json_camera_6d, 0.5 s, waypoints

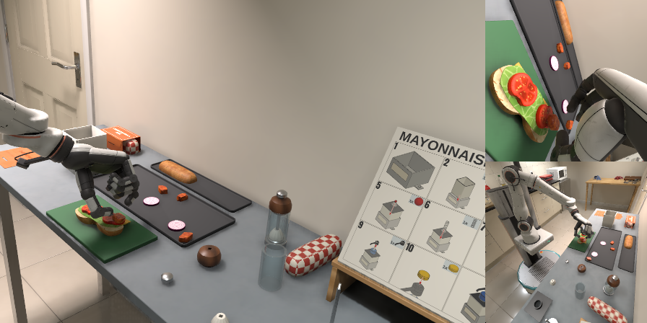R -295 121 1071, 43 90 7, 55 -32 77, 22, tips 24 36 155, 24 97 156, 9 62 105, -14 57 94, -30 55 85. Base. Camera 632, 8 -91 -40
{"arm": {"position": [-0.295, 0.121, 1.071], "rotation": [-0.716, 0.300, 0.630, 0.547, -0.320, 0.774], "gripper": 0.022, "thumb": [0.024, 0.036, 0.155], "index": [0.024, 0.097, 0.156], "middle": [0.009, 0.062, 0.105], "ring": [-0.014, 0.057, 0.094], "little": [-0.030, 0.055, 0.085]}, "base": [0.000, 0.000, 0.000]}

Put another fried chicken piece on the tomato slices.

{"arm": {"position": [-0.254, 0.086, 1.123], "rotation": [-0.847, 0.406, 0.342, 0.179, -0.389, 0.904], "gripper": 0.022, "thumb": [0.024, 0.036, 0.155], "index": [0.024, 0.097, 0.156], "middle": [0.009, 0.061, 0.105], "ring": [-0.014, 0.057, 0.094], "little": [-0.030, 0.056, 0.084]}, "base": [0.000, 0.000, 0.000]}
